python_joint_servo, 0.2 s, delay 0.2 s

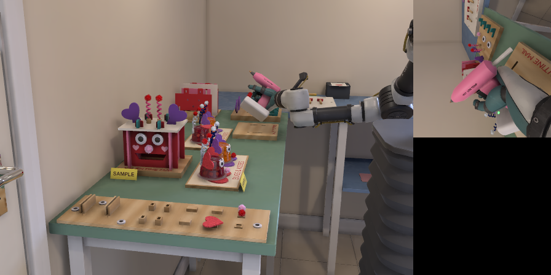R joints -1 46 81 -38 -38 -134, 504 -633 157, 91 -30 27, -5 -75 -66, 0, tips 15 20 125, 20 33 103, 5 37 103, -8 24 74, -18 33 96. Torso joints 360. Base. Camera 358 1029 434, 18 -95 -27, -98 -19 0
arm.servo_j([-0.020, 0.809, 1.414, -0.668, -0.661, -2.338])
arm.gripper.move(0.000)
arm.move_thumb(0.015, 0.020, 0.125)
arm.move_index(0.020, 0.033, 0.103)
arm.move_middle(0.005, 0.037, 0.103)
arm.move_ring(-0.008, 0.024, 0.074)
arm.move_little(-0.018, 0.033, 0.096)
torso.move(0.360)
base.move(0.000, 0.000, 0.000)

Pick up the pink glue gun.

arm.servo_j([0.102, 0.724, 1.480, -0.417, -0.813, -2.102])
arm.move_thumb(0.015, 0.020, 0.124)
arm.move_middle(0.005, 0.037, 0.104)
arm.move_ring(-0.008, 0.025, 0.069)
arm.move_little(-0.017, 0.033, 0.097)
